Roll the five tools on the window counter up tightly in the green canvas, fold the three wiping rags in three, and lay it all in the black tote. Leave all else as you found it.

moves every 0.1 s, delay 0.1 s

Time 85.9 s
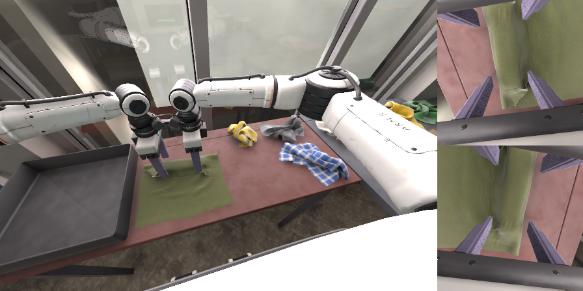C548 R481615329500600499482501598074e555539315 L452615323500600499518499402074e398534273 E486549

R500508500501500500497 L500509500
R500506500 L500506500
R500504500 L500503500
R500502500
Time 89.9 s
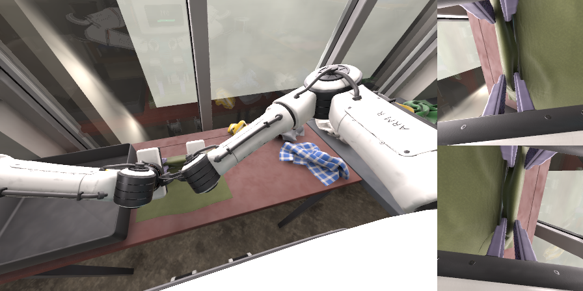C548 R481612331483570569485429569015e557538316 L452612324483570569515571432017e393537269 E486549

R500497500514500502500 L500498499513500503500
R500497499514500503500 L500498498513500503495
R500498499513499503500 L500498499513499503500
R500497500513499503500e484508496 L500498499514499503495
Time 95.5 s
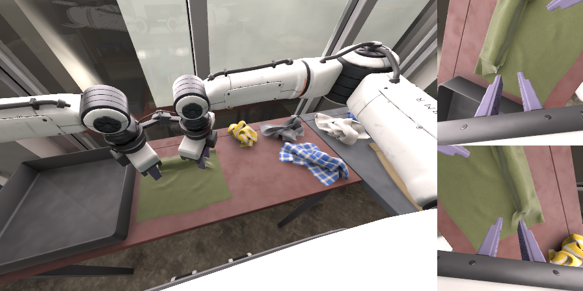C548 R490602319501599517532484593033e563529315 L450602309491598515572517432032e390525265 E486549

R507500489497517501500 L500501487497484497500
R506500489497517501497 L500501487498483497500
R506501488497517501500 L500501487498483497500
R506501487497516501500 L501500487498483497497
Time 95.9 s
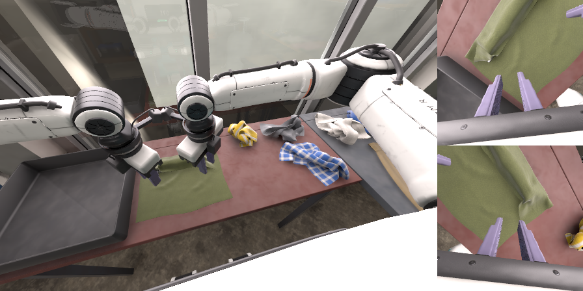C548 R493602314502599512555489583033e565530315 L450602303493599510587511453032e388525263 E486549

R506501487497516502500 L501500486498484498500
R506501487497517502500 L501501486498484498500
R505501486496517501500 L502501486497483497500
R505501486496517501500 L503501486497483497500
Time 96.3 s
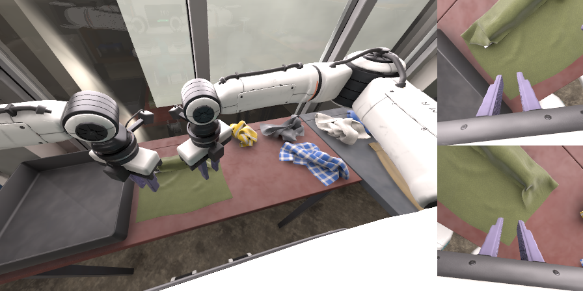C548 R495603308502600507575494566030e568532315 L450603297495600505597506476029e386526262 E486549

R505501486497517501500e504498499 L503501486498483497500
R505501485497516502497e505499499 L503501486498484497500e495499494
R504500485497516502497 L503501486498484497500
R504505484497515501497 L504505484499485498500
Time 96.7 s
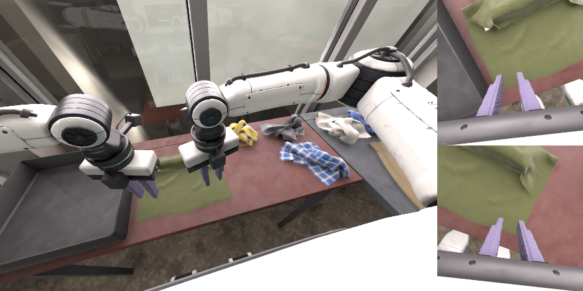C548 R497603302500600502589499545030e570532315 L451603291499600501600501501029e385527259 E486549

R504514480499512500500 L505514482499488499500
R504519480500510500500 L505520483499490500500
R504523482500509500500 L505523485500491500500
R503523488500507500500 L504522489500493500500
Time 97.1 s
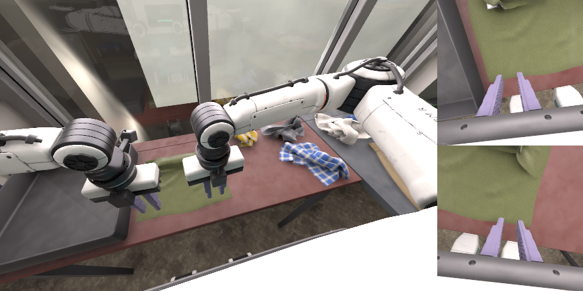C548 R499609294500600500596500528027e571535315 L453609283500600500598500520029e384529259 E486549

R501518494 L502518495
R500513499 L500513499
R500510500 L500510500
R500507500 L500508501
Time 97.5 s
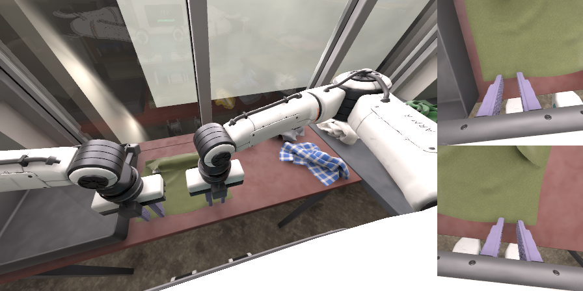C548 R499617291500600500597500524027e570540315 L454617281500600500597500524029e384534259 E486549

R500506500 L500506500
R500504501 L500504500
R500503500 L500503500
R500502500 L500502500500500500497
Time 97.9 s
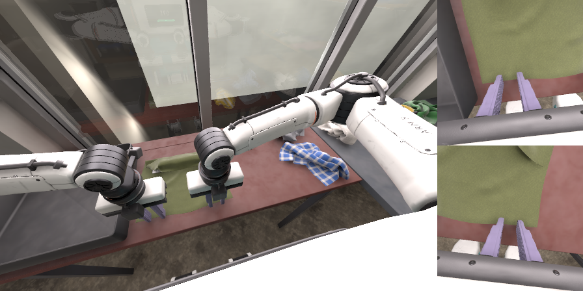C548 R499619291500600500597500524027e570541315 L454619281500600500597500524029e384536260 E486549

hold
hold
L500501501500500500496
L500501501500500500490
hold
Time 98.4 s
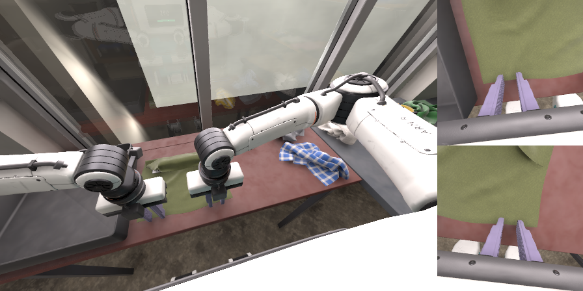C548 R499619291500600501597500524027e570542315 L454619281500600500597500524019e384536260 E486549

L499502500500500500509
hold
hold
hold
hold
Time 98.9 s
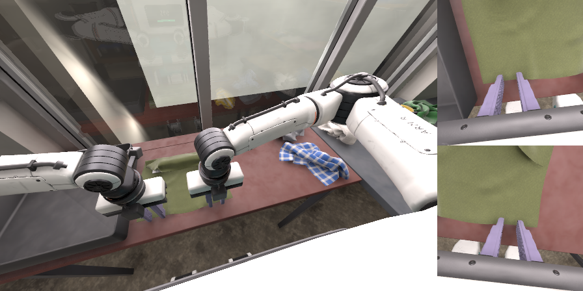C548 R499619291500600501597500524027e570542315 L454619281500600500597500524027e384536260 E486549

R499502500499500500496 L500501500500500500495
R498502500499500500490 L501501500500500500490
hold
R499502499500500500495 L501502500499500500494
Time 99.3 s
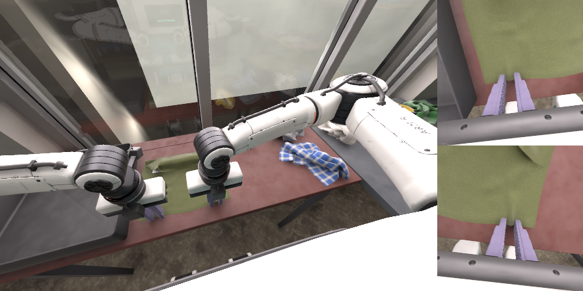C548 R499619291500600500597500524017e570542315 L455619281500600501597500524017e384536260 E486549

R498502499 L502502501
R498502499500500500494 L502502501500500500494
R497502499500500500494 L503502501500500500494
R497502499500500499495 L503502500500500500495
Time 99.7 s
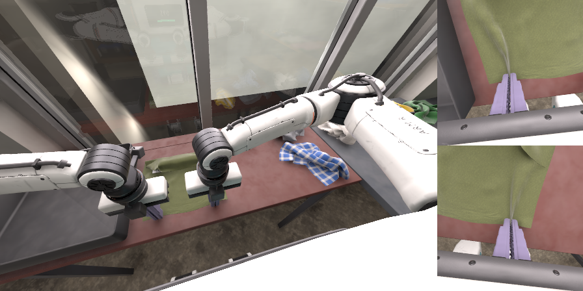C548 R498619291500600500597500524003e569542315 L456619282500600500597500524003e385536261 E486549

R497502499
L501502500
hold
hold
hold
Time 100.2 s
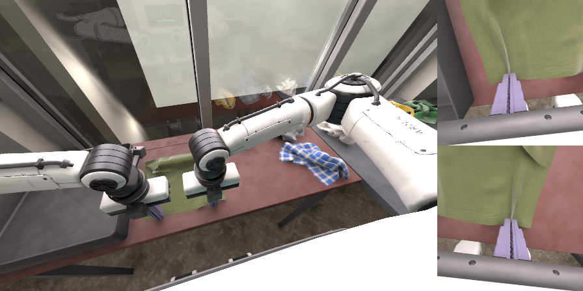C548 R497619291500600501597499524002e567542315 L456619282500600500597500524002e385536262 E486549

R499497502e501501500 L500497502e501494501
R499492504e503493501 L500491504
R499487506e503488501 L499486506
R498483508 L498483508
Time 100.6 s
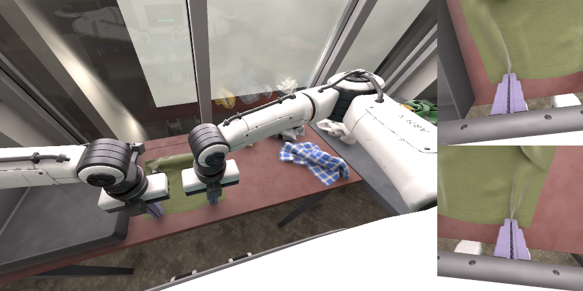C548 R497616292500600500597500524002e567540315 L456616283500600500597500524002e386533261 E486549

R496478512498500500500 L497478512498500500500
R496475515497500499500 L496474515497500499500
R495472519497500499500 L495472518497500499500
R494472521497500499500 L494472522497500499500
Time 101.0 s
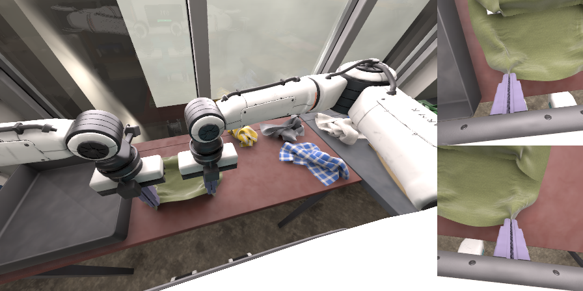C548 R495607298501600497597500524002e568536315 L455606288501600497597500524002e386529261 E486549

R494474525497500499500 L494475525496500499500
R493478528497500499500 L493478527497500499500
R492483530497500500500 L492483530497500499500
R492487531497500500500 L492487532497500499500
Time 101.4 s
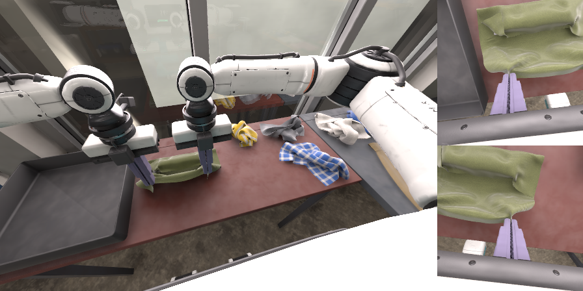C548 R493596309502600492597500524002e567531315 L452596300502600492597500524002e388525263 E486549

R492492534497500499500e486495500 L492493534497500500500e514496513
R491497536497500499500e482495500 L491497535498500500500
R491499536498500499500e479500500 L490498535498500499500
R490500536498500499500e477503499 L491500536498500499500
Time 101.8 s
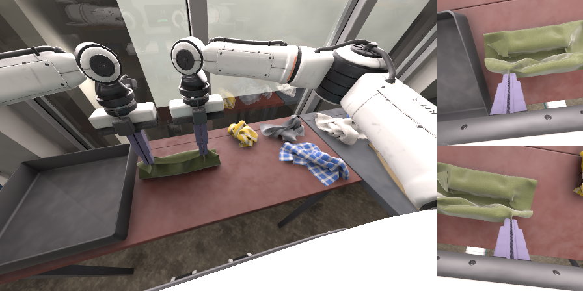C548 R489593324504599486597500524002e561529315 L448593315503599487597500524002e394524268 E486549

R491504534498500500500e475503499 L491504535498500500500
R492508533499500500500 L492509533498500500500
R492513531499500500500 L492513531498500500500
R492516529499500499500 L492516529499500500500
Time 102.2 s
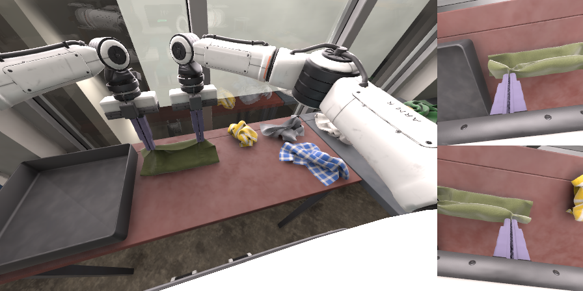C548 R485595339504598482597500524002e550531315 L445595330505598482597500524002e403527275 E486549

R493519526 L493518526
R494520523 L494519523
R495520520 L495519519
R496518517 L495519516
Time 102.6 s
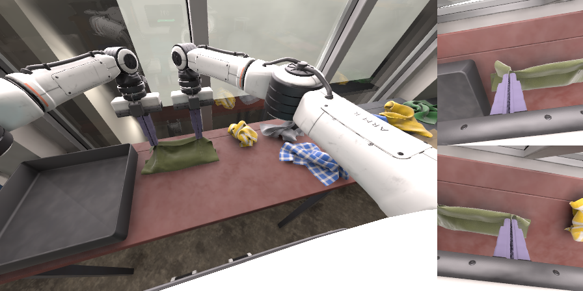C548 R482603349505598481597500524002e536535312 L442603340505598481597500524002e414532281 E486549

R497515513 L496515513
R497511510e468505484 L498511509
R499508506502500500500e468505480 L499510507502500501500
Re479503486 L498510506
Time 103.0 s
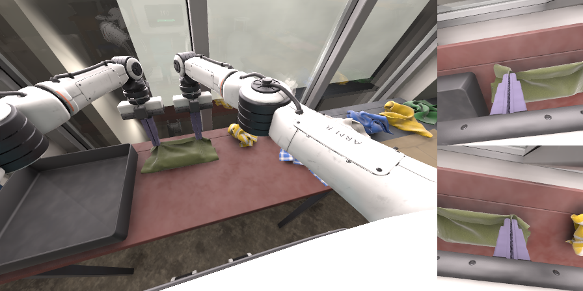C548 R481609354505598482597500524002e521539305 L441609345505598481597500524002e422537284 E486549

L499508505501500500500
L500504503
L500501501501500500500
R500500500
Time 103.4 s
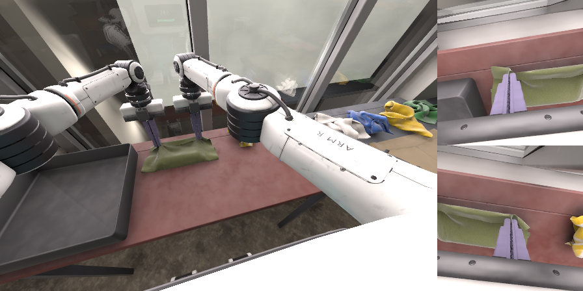C548 R481609355505598483597500524002e516540301 L440611347504598483597500524002e424539285 E486549

hold
hold
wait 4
R499504504501500501500e520500513 L499503501501500500500
R499508504503500501500 L499505502503500501500
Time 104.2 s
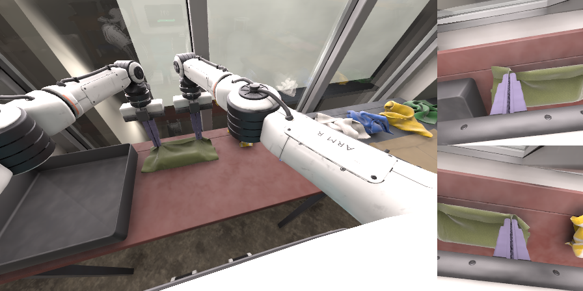C548 R481609355505598483597500524002e516540302 L440611347504599483597500524002e423538285 E486549

R500509502504501502500 L500507502504500501500
R499508502504501502500 L500506502504500501500
R499509504505500502500 L499507502505500501500
R498511504507500502500 L499507502507500502500e482497494
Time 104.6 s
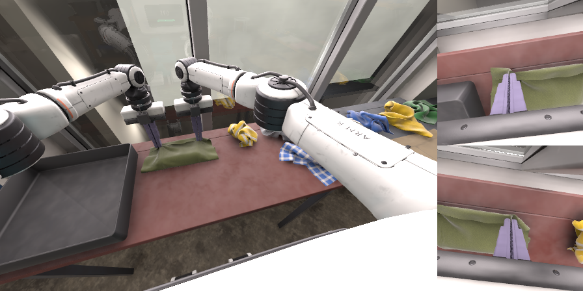C548 R481613356503599488597500523002e530540310 L440614348503599488597500524002e419539283 E486549

R499509504507500503500 L500506502508500502500e481495493
R500506502507500502518 L500503501507500501518e484494494
R500503501504500501500
L500500500
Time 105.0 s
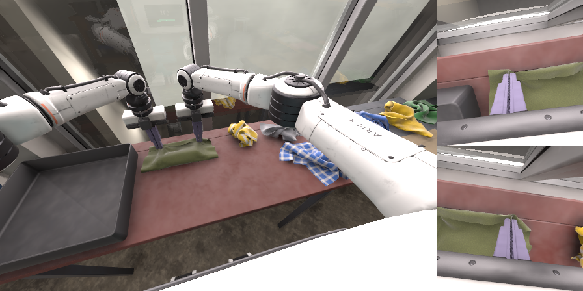C548 R481616357500600499597500524002e540541313 L440616348500600499597500523002e412537280 E486549

L501501500500500500500
hold
hold
R500499499500500500505 L500499500500500500505
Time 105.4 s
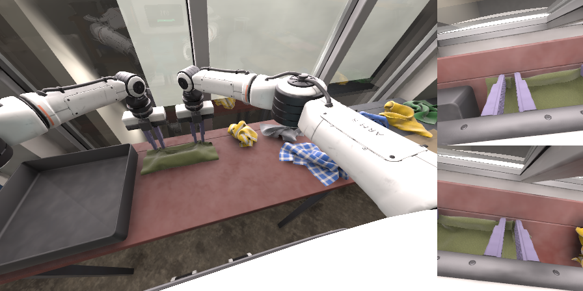C548 R481617358500600500597500524020e540541313 L440617348500600500597500524020e411537280 E486549

R500497500502500501500 L500496500501500500500
R500493502503500501505 L500493501503500501505
R499487502503500501500 L499488502504500501500
R499484502503500501500 L498485503503500501500
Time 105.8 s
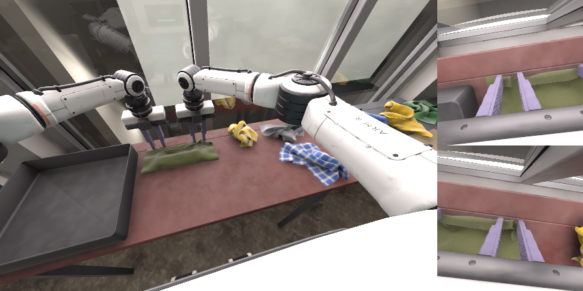C548 R481615358499600502597501524030e543540313 L440615348499600502597500524030e410536280 E486549

R500489502 L499489502
hold
L500500500
hold
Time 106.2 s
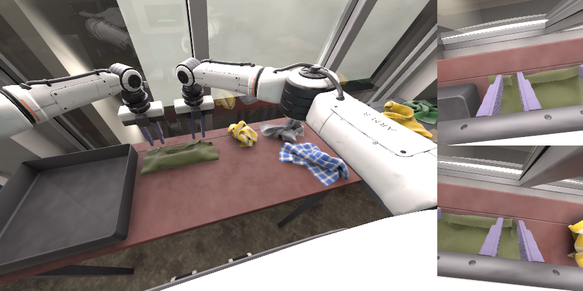C548 R480611358498600505597501523030e544538314 L440611349499600505597500524030e408534279 E486549

R500499499500499500500 L501499499500501500500
R501496497500493499500 L501496496500507500500
R502492494501487499506 L501493493500513500506
R502491492501484500500 L501491491500515501500
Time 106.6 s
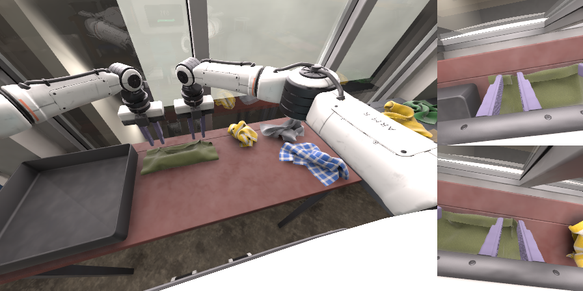C548 R481610358498600504596500528030e544537314 L440610348499600505598500519030e408533278 E486549

R503491492500484499500 L502490491500516501500
R503492493499484499500 L502491492500516501500
R502492492500484499506 L501493492500516501506
R502493492500485499500 L502493492500516501500
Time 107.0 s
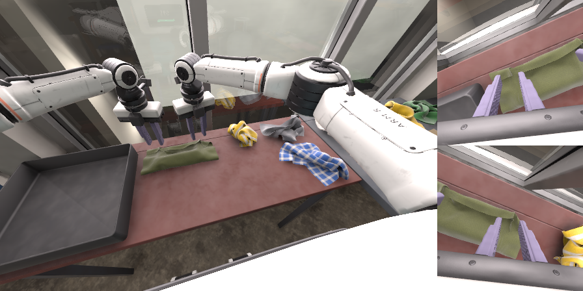C548 R482606354498600505586499550036e548535315 L441606345499600505600502495036e404531276 E486549

R502494493500485499500e506494500 L502494492499516501500
R502496493500484499500e505494501 L502496492499515501500e496495496
R502498492500484499508 L502498492500515500508e495496497
R502499492499484499500 L502499492499516500500e495497496
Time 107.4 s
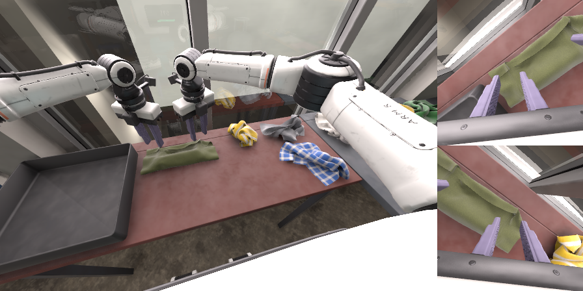C548 R482603351499600505572498570042e551533315 L441603341498600505596503472042e402529275 E486549

R501500492499484499505 L503500492499516500505
R501500493499485500500 L503500493499515500500
R501500493499485500505 L504500493499515500505
R501500492499485499500 L504500493499515500500
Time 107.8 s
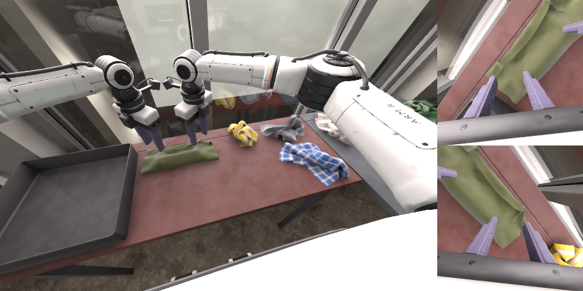C548 R483603348498600504553498585055e553533315 L443603338499600505586503449055e400529273 E486549

R500500492499485499505 L504500493499516500505
R499500492499484499500 L504500493499516500500
R499501492499484500505 L505501493499515501505
R498501492499485500500 L505501493499515501500
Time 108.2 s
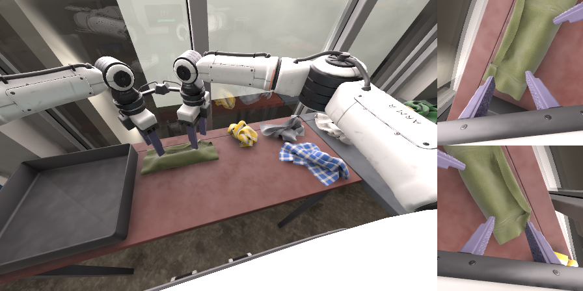C548 R483603344499600502531498595065e554533315 L444603335500600503572502430065e399529273 E486549

R498500492500485499505 L505500494499516500505
R497500491500484499500e497497500 L505499494499516500500
R498499492499484499505e500496499 L506500494499515500505
R498500492499485500500 L507500495499515500500e502498501
